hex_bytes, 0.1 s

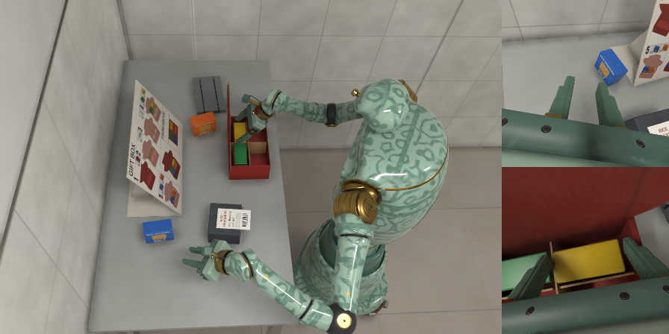R 33 1409 1136, -63 78 -3, -6 -1 100, 99. L -109 1307 564, -78 53 34, 40 0 92, 31. Base. Camera 2352, 5 83 56, 100 -5 0

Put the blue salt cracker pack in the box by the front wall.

85980A7868008008001A07817E185485581F7CBA5E800800800
